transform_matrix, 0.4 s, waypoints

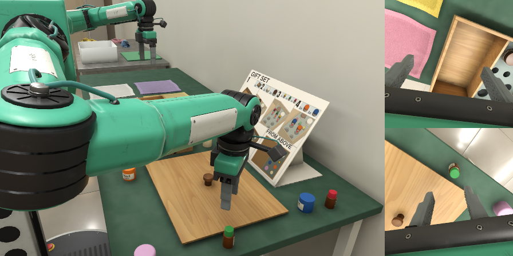R 430 -482 133, 0 0 -100, -71 -71 0, 49. L 449 327 281, 0 0 -100, 17 -99 0, 110. Base. Camera 154 -933 544, 34 84 -42, 93 -37 1
right matrix: 0.705 -0.709 0.004 0.430 -0.709 -0.705 0.003 -0.482 0.001 -0.005 -1.000 0.133; gripper: 0.049
left matrix: 0.986 0.166 -0.002 0.449 0.166 -0.986 0.003 0.327 -0.002 -0.003 -1.000 0.281; gripper: 0.110
base: 0.000 0.000 0.000

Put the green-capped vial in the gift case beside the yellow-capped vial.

right matrix: 0.705 -0.709 0.005 0.430 -0.709 -0.705 0.000 -0.480 0.004 -0.004 -1.000 0.135
left matrix: 0.986 0.166 -0.002 0.448 0.166 -0.986 0.001 0.330 -0.002 -0.001 -1.000 0.280
base: 0.004 -0.013 0.000
